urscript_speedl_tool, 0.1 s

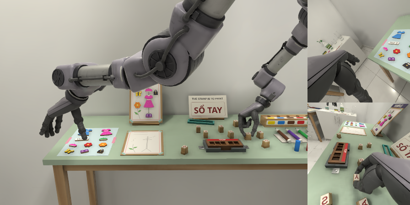R 396 451 975, -5 91 -42, -92 12 37, 6, tips 13 32 124, 22 61 125, 5 44 70, -11 40 62, -27 37 56. L -277 327 728, 0 100 0, 93 0 -37, 96, tips 15 12 123, 26 -105 124, 5 -106 125, -16 -106 122, -40 -102 103. Base. Camera 477, -1 30 95, 100 2 0

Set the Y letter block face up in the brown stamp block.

speedl(in_tool([0.041, -0.012, -0.090, 0.00, 0.00, 0.00]), a=5) # right
rq_move(255) # right
set_thumb([0.000, 0.000, 0.000]) # right
set_index([0.000, 0.000, 0.000]) # right
set_middle([0.000, 0.000, -0.016]) # right
set_ring([0.000, 0.000, -0.016]) # right
set_little([0.000, 0.000, 0.000]) # right
speedl(in_tool([0.000, 0.000, 0.000, 0.00, 0.00, 0.00]), a=5) # left
rq_move(0) # left
set_thumb([0.000, 0.000, 0.000]) # left
set_index([0.000, 0.000, 0.000]) # left
set_middle([0.000, 0.000, 0.000]) # left
set_ring([0.000, 0.000, 0.000]) # left
set_little([0.000, 0.000, 0.000]) # left
set_base([0.000, 0.000, 0.00])
